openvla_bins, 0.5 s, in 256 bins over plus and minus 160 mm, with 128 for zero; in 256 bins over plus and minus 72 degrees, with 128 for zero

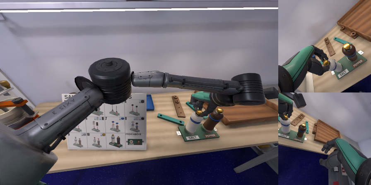R 505 115 229, 2 80 60, 23 -59 78, 28, tips 15 25 125, 24 68 125, 7 68 125, -10 40 66, -22 39 60. L 280 87 425, 2 80 60, -1 60 -80, 17, tips 16 -30 124, 24 -61 125, 6 -62 125, -10 -40 61, -21 -40 55. Base. Camera 509, -2 -80 -60

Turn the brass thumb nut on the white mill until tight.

128 128 128 128 128 128 72 128 128 128 128 128 128 128 128 128 128 128 128 128 128 128 127 128 128 129 195 177 4 127 125 127 127 130 127 128 128 128 128 127 125 127 128 126 128 128 128
